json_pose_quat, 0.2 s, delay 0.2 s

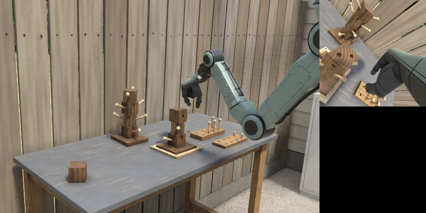R 690 20 201, 5 -26 -96, 98 20 0, 17, tips 19 31 149, 20 81 150, 8 52 90, -13 48 80. Camera -493 1048 569, 79 -56 -24, -57 -82 4
{"arm": {"position": [0.690, 0.020, 0.201], "rotation": [0.104, 0.628, 0.767, -0.083], "gripper": 0.017, "thumb": [0.019, 0.031, 0.149], "index": [0.020, 0.081, 0.150], "middle": [0.008, 0.052, 0.090], "ring": [-0.013, 0.048, 0.080]}}

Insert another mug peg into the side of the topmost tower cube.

{"arm": {"position": [0.709, -0.065, 0.155], "rotation": [0.201, 0.608, 0.750, -0.163], "gripper": 0.009, "thumb": [0.019, 0.036, 0.147], "index": [0.021, 0.074, 0.149], "middle": [0.007, 0.052, 0.090], "ring": [-0.013, 0.049, 0.080]}}
